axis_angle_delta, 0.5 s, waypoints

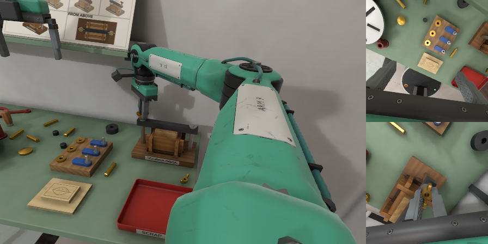R 752 -231 164, 2 5 -100, 90 44 3, 17. L 684 46 374, 0 0 -100, 0 -100 0, 110. Camera 119 -240 503, 84 -19 -50, -17 -98 10

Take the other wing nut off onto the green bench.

right position: -0.1 0.2 1.0; rotation: 0.00 -0.05 1.00 28.9; gripper: 0.0
left position: -0.1 0.1 0.0
